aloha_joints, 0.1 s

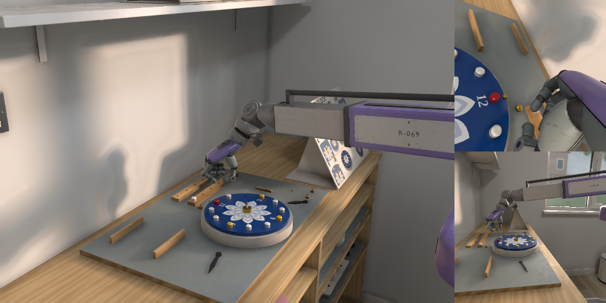R joints 14 82 205 34 -65 -68, 776 -76 94, -1 0 -100, 71 70 -1, 4, tips 17 31 104, 18 64 105, 7 36 86, -8 31 78, -18 32 71. Torso joints 692. Base. Camera 69 958 650, 52 -79 -34, -83 -55 1
[0.245, 1.429, 0.205, 0.598, -1.139, -1.195, 0.05, 0.017, 0.031, 0.104, 0.018, 0.064, 0.105, 0.007, 0.036, 0.086, -0.008, 0.031, 0.078, -0.018, 0.032, 0.071, 0.692, 0.000, 0.000, 0.000]

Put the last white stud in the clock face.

[0.211, 1.417, 0.259, 0.605, -1.133, -1.223, 0.04, 0.017, 0.031, 0.104, 0.018, 0.064, 0.105, 0.007, 0.036, 0.086, -0.008, 0.031, 0.078, -0.018, 0.032, 0.071, 0.692, 0.000, 0.000, 0.000]
